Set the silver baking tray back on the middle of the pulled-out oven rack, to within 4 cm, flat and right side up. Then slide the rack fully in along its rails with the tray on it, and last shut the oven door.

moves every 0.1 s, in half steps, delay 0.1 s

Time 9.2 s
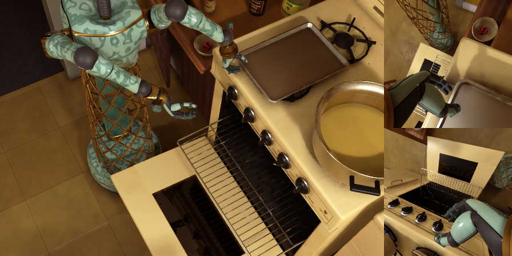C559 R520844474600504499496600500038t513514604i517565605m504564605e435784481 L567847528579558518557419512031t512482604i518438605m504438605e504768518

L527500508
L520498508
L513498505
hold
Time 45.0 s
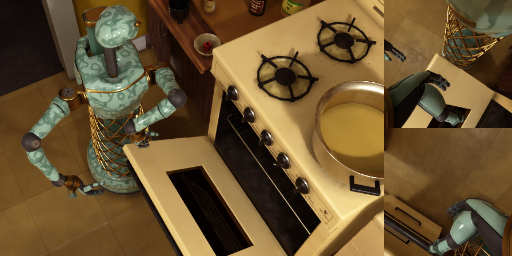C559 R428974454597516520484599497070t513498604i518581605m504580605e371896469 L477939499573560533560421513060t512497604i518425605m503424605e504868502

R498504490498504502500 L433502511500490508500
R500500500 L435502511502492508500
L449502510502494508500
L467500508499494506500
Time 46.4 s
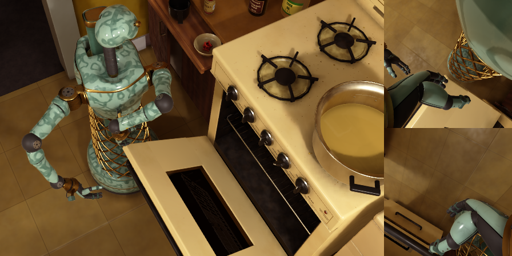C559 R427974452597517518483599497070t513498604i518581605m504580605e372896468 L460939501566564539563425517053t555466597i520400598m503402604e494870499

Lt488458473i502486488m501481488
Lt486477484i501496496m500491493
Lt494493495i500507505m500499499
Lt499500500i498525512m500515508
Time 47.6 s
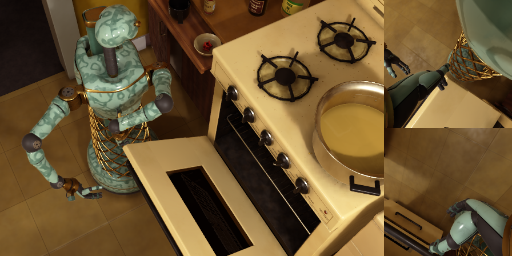C559 R427974453597517518483599497070t513498604i518581605m504580605e372896468 L460940501566564539563425517000t554420567i520432588m504429593e494870499

L488524494502504502500
L478542486505506503500
L471556480507508503500
L468564479509510502500e459570483
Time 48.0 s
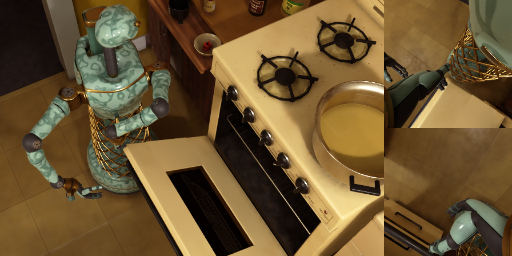C559 R427974452597517518483598497070t513498604i518581605m504580605e372896468 L456948498567563539565425511000t554420567i520432588m504429593e488878496

L469566480509512502500e460582487
L476562485507510503500e470580493
L488556491505508503500e484572500
L507542505e502546500
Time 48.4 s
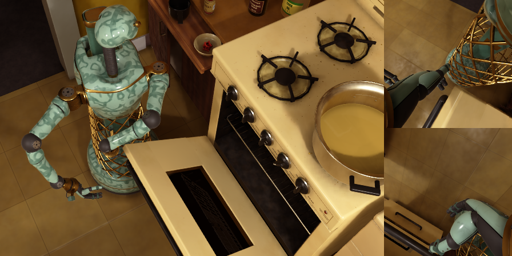C559 R427974452597517518483598497070t513498604i518581605m504580605e371896468 L451962494569561538566425501000t554420567i520432588m504429593e482894494

L524526517e522518499
L534510521500500500500
L536498523
L531480520
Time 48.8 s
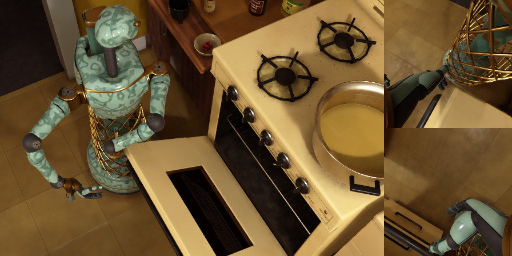C559 R427974453597517518483598497070t513498604i518581605m504580605e372896468 L457965498569561538566425501000t554420567i520432588m504429593e488895494

L528464516502502500500
L531452518507504496500
L538442524513506493500i501511499
L552430531522510489500i501515498m500505499
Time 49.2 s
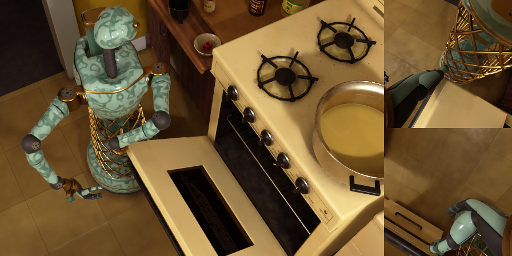C559 R427974452597517518483599497070t513498604i518581605m504580605e371895468 L463956500572558539564423496000t554420567i518421589m504425594e494888494

L561422535529514485500i501517497m501506499
L570420537533514484500i501519497m501507499
L575422540535514484500i501519497m501506500
L579426541537514481500i501520497m501505500
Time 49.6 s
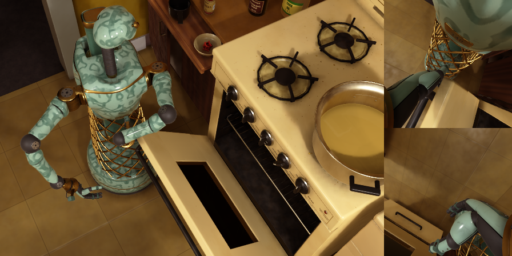C559 R427974452597517518483599497070t513498604i518581605m504580605e371895468 L475939507580542543555421474000t554420567i518425587m504430593e501881497

L581430539537514481500i501520497
L583436538537512481500i501519497m500500501e519460518
L583440539537510481500i501518497m499498500e505446521
L581444541537508481500m499497500e501446522
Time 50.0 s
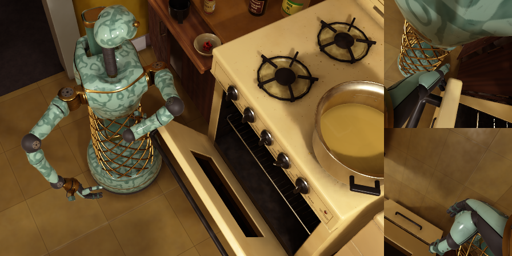C559 R427974452597517518483599497070t513498604i518581605m504580605e372895468 L491925515587519545542424451000t554420567i519436586m504431593e505872501

L580448543537506481500e499452523
L580454545537506481500i501506501m500499500e495460522
L582460545535506484500i501502502e488466517
L582466543535504484500i500500503e486474511
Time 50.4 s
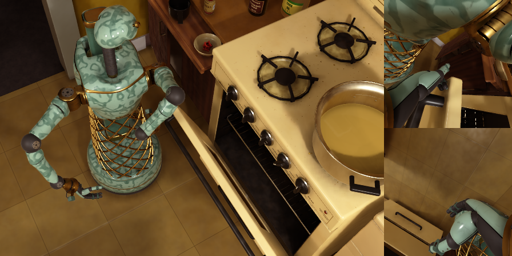C559 R427974452597517518483599497070t513498604i518581605m504580605e371895468 L508916523590497544531435431000t554420567i520444584m503429592e505862506

L580472543535504482500i500496504e486488503
L582476545536502479500i500491503m501501503e495502497
L583478547534502480500i500490502m502501504e501510494
L583482547533500482500m502501505e506516490
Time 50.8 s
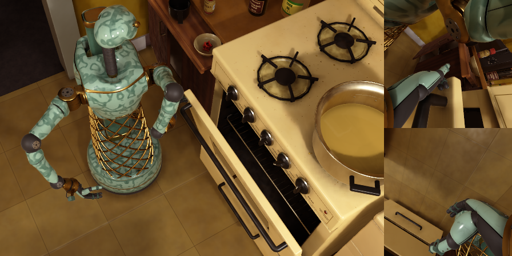C559 R427974452597517518483599497070t513498604i518581605m504580605e371895468 L524910532588474540523450416000t554420567i520437588m503429591e504861506

L578484544531500483500i499496500
L564488537522500487500
L545494527512500491500m500499503
L531496520509500494500
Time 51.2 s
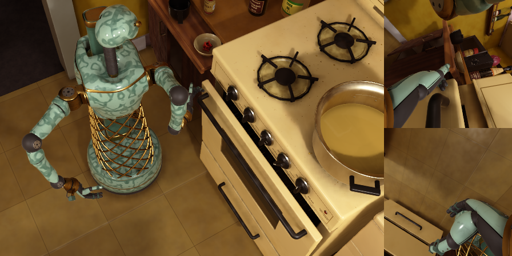C559 R428974453597517518483598497070t513498604i518581605m504580605e372896468 L538907539584459535520463409000t554420567i519433588m505430595e509865505

R500500500 L526496517507500496500m499499499
L526498517m499500498
L526500517502502498500
L524500515502500498500m500500499
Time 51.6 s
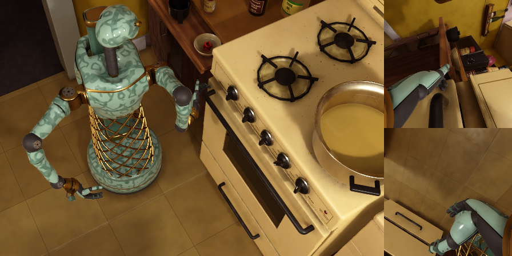C559 R427974452597517518483599497070t513498604i518581605m504580605e372896468 L543906542583456533519466408000t554420567i519433588m504430593e512867506

L524500513502500500500m500499500
L519498510
R503498503 Lm499498502
hold
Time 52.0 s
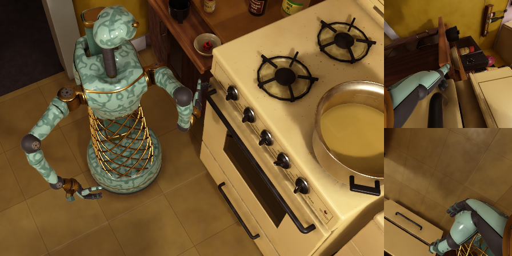C559 R427974452597517518483599497070t513498604i518581605m504580605e372896468 L544906543583456534520466408000t554420567i519433588m505431591e513867507

R503496505 Lm499498504
Lm499497504
hold
Lm498496505
L506500501m498495505
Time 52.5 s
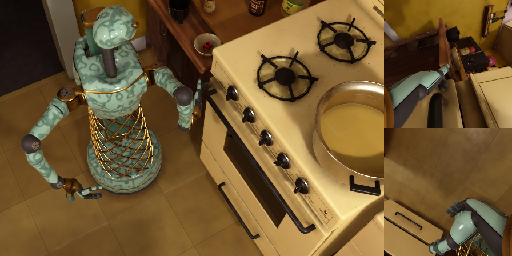C559 R427974452597517518483599497070t513498604i518581605m504580605e372895468 L544906543583457535521466408000t554420567i519433588m505432591e514867507

L493500487m498495506
R500498502 L470502468m498495504
L448502450e442510470
L433500441m500501498e434510470
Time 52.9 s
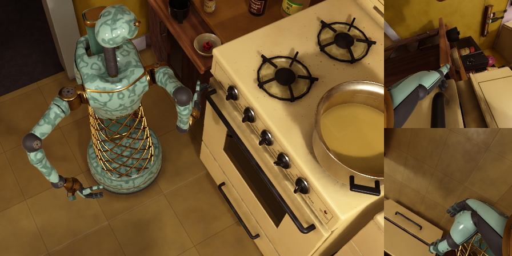C559 R428974453597518518483598497070t513498604i518581605m504580605e372896468 L541907539583456534520466408000t554420567i519433588m503427597e507868504

L432502444m501502497e446512477
L449504458m501503497
L470502476
R505498505
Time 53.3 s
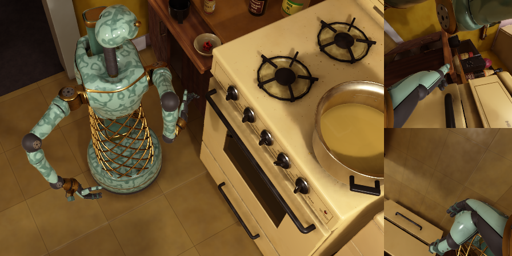C559 R427974452597517518483599497070t513498604i518581605m504580605e371896468 L528907527583455533518467408000t554420567i519433588m504429594e498869500

L498502500
hold
hold
hold
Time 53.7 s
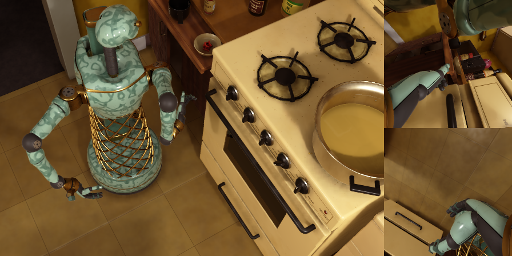C559 R427974453597517518483599497070t513498604i518581605m504580605e371896468 L527907527583455533518467408000t554420567i519433588m504430593e498869500

L500500502
L502500502
L504502501
hold
hold
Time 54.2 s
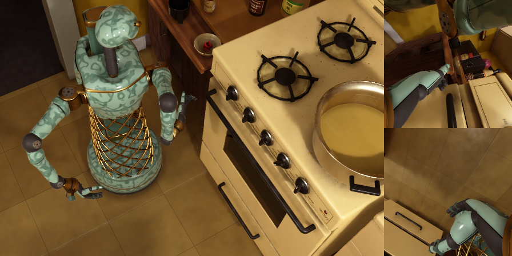C559 R427974453597517518483599497070t513498604i518581605m504580605e371896468 L527908526583455533518467408000t554420567i519433588m504430593e498869500

hold
hold
hold
hold
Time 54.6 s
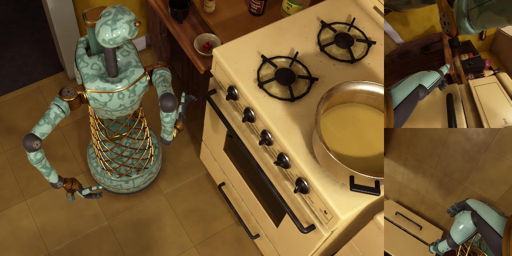C559 R427974453597517518483599497070t513498604i518581605m504580605e371896468 L527908527583455533518467408000t554420567i519433588m504430593e498869500

hold
hold
hold
hold
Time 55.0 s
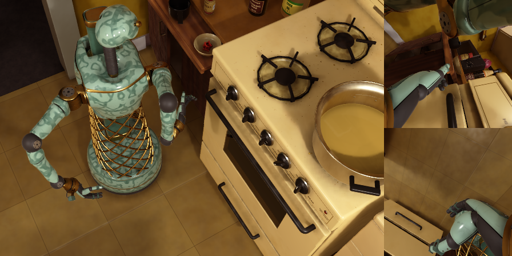C559 R427974453597517518483599497070t513498604i518581605m504580605e371896468 L527908527583455533518467408000t554420567i519433588m504430593e498869500

done
